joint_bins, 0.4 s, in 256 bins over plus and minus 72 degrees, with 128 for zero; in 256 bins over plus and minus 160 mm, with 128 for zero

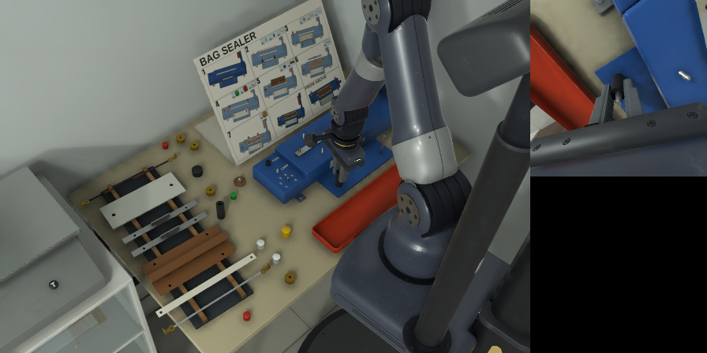R joints 23 42 117 0 20 -92, 349 -121 49, 0 0 -100, 94 -35 0, 17. Torso joints 532. Base. Camera -176 714 1185, 44 -47 -76, -73 -68 0

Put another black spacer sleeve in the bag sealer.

128 128 128 128 128 128 75 128 128 128 128
